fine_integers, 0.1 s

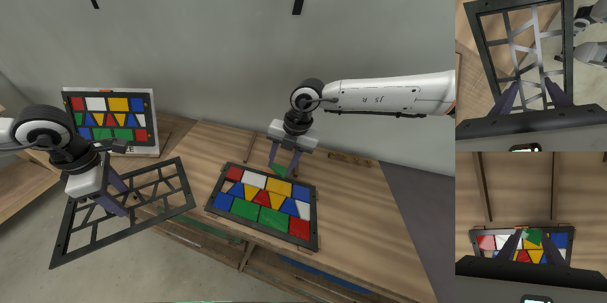R 481 -182 84, 0 -1 -100, -51 -86 0, 53. L 356 302 88, 0 0 -100, -91 -42 0, 71. Base. Head 0 46. Camera 151 0 500, 70 0 -72, 0 -100 0
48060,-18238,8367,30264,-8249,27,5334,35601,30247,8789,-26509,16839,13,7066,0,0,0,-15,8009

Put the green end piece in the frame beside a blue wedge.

47166,-14147,8367,31369,-2330,6,3953,35599,30236,8896,-26522,16845,-23,5638,1,-4,-4,-15,8002
